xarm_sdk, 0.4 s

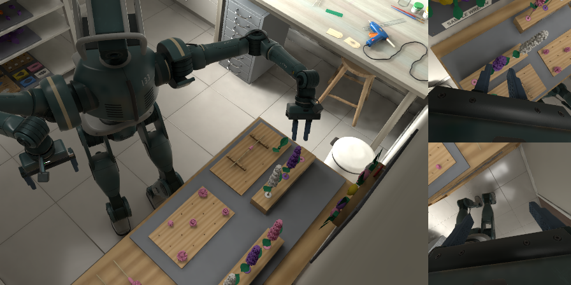R 313 -314 385, 0 0 -100, 0 -100 0, 110. L 492 476 285, 47 -25 -85, -47 -88 0, 31. Base. Camera 980 -279 1369, -46 35 -82, 51 85 8
right.set_servo_cartesian([312.7, -313.9, 385.3, -180.0, 0.0, 0.0])
right.set_gripper_position(850)
left.set_servo_cartesian([492.4, 475.9, 284.5, -179.8, -32.3, -28.2])
left.set_gripper_position(239)
base.move(0.0, 0.0, 0.0)

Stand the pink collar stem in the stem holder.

right.set_servo_cartesian([312.8, -313.9, 385.2, -180.0, 0.0, 0.0])
left.set_servo_cartesian([465.6, 468.8, 268.3, -176.4, -23.1, -35.1])
left.set_gripper_position(179)
base.move(-0.2, 0.0, 0.0)
